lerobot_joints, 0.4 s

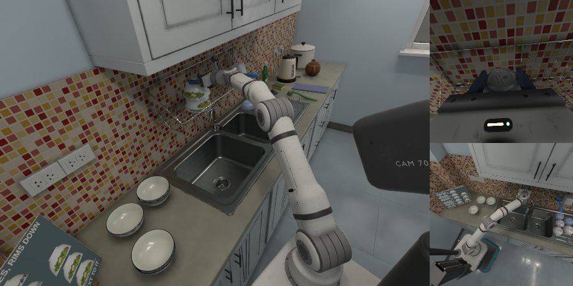R joints 25 44 52 79 38 95, 887 -233 1241, 96 22 -19, 23 -97 0, 65. Torso joints 446. Base. Camera -4 398 1630, 63 -50 -59, -67 -74 -8
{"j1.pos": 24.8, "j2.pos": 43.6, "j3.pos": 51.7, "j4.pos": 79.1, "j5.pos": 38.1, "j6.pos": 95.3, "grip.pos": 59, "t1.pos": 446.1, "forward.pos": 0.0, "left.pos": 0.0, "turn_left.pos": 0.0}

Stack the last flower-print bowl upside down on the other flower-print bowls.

{"j1.pos": 24.7, "j2.pos": 44.6, "j3.pos": 56.8, "j4.pos": 87.3, "j5.pos": 37.1, "j6.pos": 85.1, "grip.pos": 49, "t1.pos": 446.2, "forward.pos": 0.3, "left.pos": 0.0, "turn_left.pos": 0.0}
